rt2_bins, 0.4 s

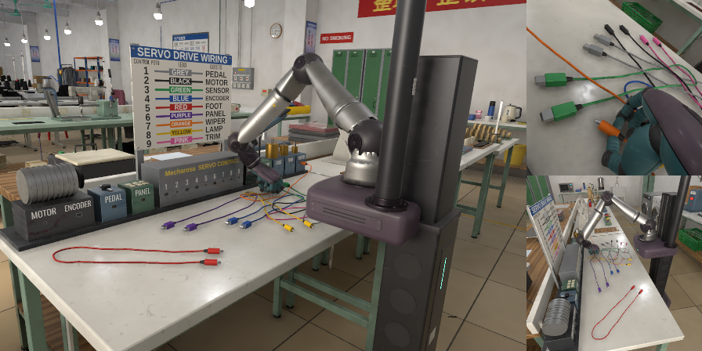R 490 -128 -5, 10 -22 -97, -91 -42 0, 2, tips 18 34 105, 18 58 107, 7 43 64, -9 40 58, -21 41 52. Base. Camera -344 893 403, 63 -74 -25, -75 -66 4

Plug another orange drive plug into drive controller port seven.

0 128 128 141 130 129 123 255 128 125 129 128 130 129 128 129 127 127 129 127 128 128 128 128 128 128
